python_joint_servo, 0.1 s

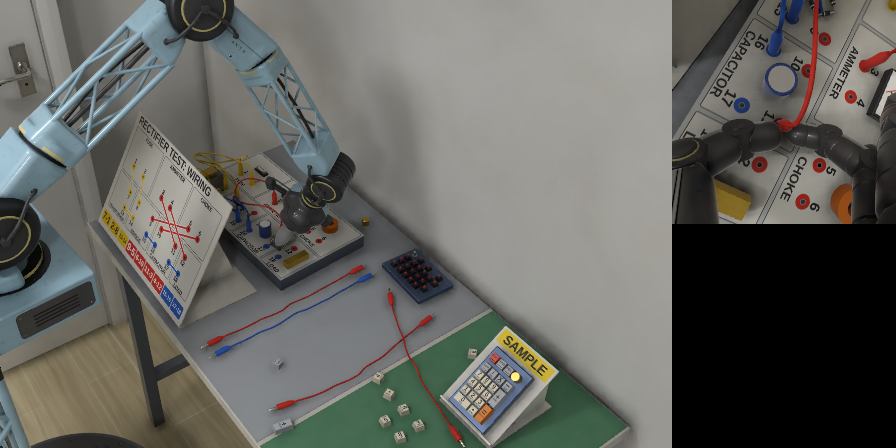R joints 2 53 -16 105 57 53 -86, 663 -6 57, -7 52 -85, 90 40 17, 3, tips 0 -14 157, 30 102 174, 0 13 162, -30 94 176. Torso joints 580. Base. Camera -204 -1207 1358, 49 58 -65, 76 -64 1
arm.servo_j([0.027, 0.921, -0.271, 1.833, 0.988, 0.930, -1.503])
arm.gripper.move(0.003)
arm.move_thumb(0.000, -0.014, 0.157)
arm.move_index(0.030, 0.102, 0.174)
arm.move_middle(0.000, 0.013, 0.162)
arm.move_ring(-0.030, 0.094, 0.176)
torso.move(0.580)
base.move(0.000, 0.000, 0.000)

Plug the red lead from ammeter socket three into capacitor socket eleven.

arm.servo_j([-0.004, 0.903, -0.275, 1.875, 1.015, 0.826, -1.516])
arm.gripper.move(0.000)
arm.move_thumb(0.000, 0.005, 0.145)
arm.move_index(0.030, 0.107, 0.170)
arm.move_middle(0.000, -0.018, 0.138)
